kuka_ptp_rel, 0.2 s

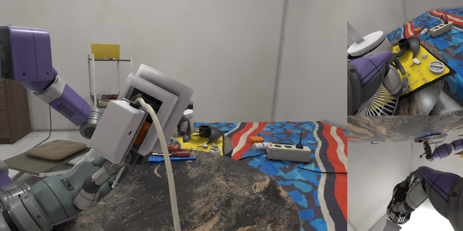R joints 83 1 -27 68 -52 52 -48, 702 109 241, 55 46 69, -41 88 -26, 75, tips 23 4 124, 21 95 125, 4 94 126, -12 93 122. L joints 45 40 38 95 -1 -96 81, 420 668 45, 23 10 -97, 41 -91 0, 3, tips 17 -33 107, 18 -59 107, 7 -43 72, -10 -40 64. Torso joints 52. Camera 960 -124 375, -60 77 -23, 79 62 2

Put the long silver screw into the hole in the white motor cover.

R: GRIP(60.6)
L: GRIP(6.2)
L: SET_thumb({thumb_x 0.1, thumb_y 0.0, thumb_z -1.0})
